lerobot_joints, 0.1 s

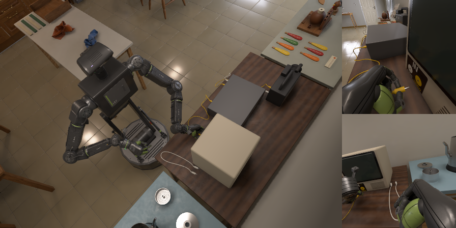R joints 10 52 -48 134 -6 -44 109, 393 -84 151, 27 72 -64, 96 -24 13, 0, tips 21 44 80, 17 48 124, 6 44 75, -10 41 66, -22 39 60. L joints 44 23 -68 77 3 -96 155, 573 225 28, 56 3 -83, 5 -100 0, 0, tips 17 -36 107, 19 -56 109, 7 -45 62, -10 -43 56, -22 -42 50. Torso joints 467. Base. Camera 985 -235 1501, -42 27 -87, 72 68 -14
{"right_j1.pos": 9.6, "right_j2.pos": 52.3, "right_j3.pos": -48.5, "right_j4.pos": 133.8, "right_j5.pos": -5.6, "right_j6.pos": -43.6, "right_j7.pos": 109.2, "right_grip.pos": 0, "right_thumb_x.pos": 21.1, "right_thumb_y.pos": 44.0, "right_thumb_z.pos": 80.2, "right_index_x.pos": 17.2, "right_index_y.pos": 47.6, "right_index_z.pos": 124.5, "right_middle_x.pos": 6.0, "right_middle_y.pos": 43.5, "right_middle_z.pos": 74.7, "right_ring_x.pos": -9.7, "right_ring_y.pos": 40.6, "right_ring_z.pos": 65.9, "right_little_x.pos": -21.9, "right_little_y.pos": 38.8, "right_little_z.pos": 60.1, "left_j1.pos": 44.5, "left_j2.pos": 22.6, "left_j3.pos": -68.0, "left_j4.pos": 77.2, "left_j5.pos": 2.7, "left_j6.pos": -96.0, "left_j7.pos": 154.7, "left_grip.pos": 0, "left_thumb_x.pos": 17.0, "left_thumb_y.pos": -35.7, "left_thumb_z.pos": 106.9, "left_index_x.pos": 19.4, "left_index_y.pos": -56.3, "left_index_z.pos": 109.2, "left_middle_x.pos": 6.6, "left_middle_y.pos": -45.2, "left_middle_z.pos": 61.7, "left_ring_x.pos": -10.5, "left_ring_y.pos": -43.5, "left_ring_z.pos": 55.5, "left_little_x.pos": -22.5, "left_little_y.pos": -41.7, "left_little_z.pos": 50.2, "t1.pos": 466.6, "forward.pos": 0.0, "left.pos": 0.0, "turn_left.pos": 0.0}

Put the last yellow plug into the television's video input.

{"right_j1.pos": 9.6, "right_j2.pos": 52.3, "right_j3.pos": -48.5, "right_j4.pos": 133.8, "right_j5.pos": -5.6, "right_j6.pos": -43.6, "right_j7.pos": 109.2, "right_grip.pos": 0, "right_thumb_x.pos": 21.4, "right_thumb_y.pos": 44.5, "right_thumb_z.pos": 80.2, "right_index_x.pos": 16.7, "right_index_y.pos": 47.8, "right_index_z.pos": 124.5, "right_middle_x.pos": 6.0, "right_middle_y.pos": 43.9, "right_middle_z.pos": 74.8, "right_ring_x.pos": -9.7, "right_ring_y.pos": 40.6, "right_ring_z.pos": 65.8, "right_little_x.pos": -22.1, "right_little_y.pos": 38.4, "right_little_z.pos": 60.8, "left_j1.pos": 44.6, "left_j2.pos": 22.4, "left_j3.pos": -67.9, "left_j4.pos": 76.8, "left_j5.pos": 2.8, "left_j6.pos": -95.7, "left_j7.pos": 154.6, "left_grip.pos": 1, "left_thumb_x.pos": 18.7, "left_thumb_y.pos": -51.0, "left_thumb_z.pos": 97.8, "left_index_x.pos": 21.4, "left_index_y.pos": -40.2, "left_index_z.pos": 99.1, "left_middle_x.pos": 6.5, "left_middle_y.pos": -45.2, "left_middle_z.pos": 61.8, "left_ring_x.pos": -10.6, "left_ring_y.pos": -43.6, "left_ring_z.pos": 55.5, "left_little_x.pos": -22.1, "left_little_y.pos": -41.6, "left_little_z.pos": 50.3, "t1.pos": 466.6, "forward.pos": -0.1, "left.pos": 0.0, "turn_left.pos": 0.0}
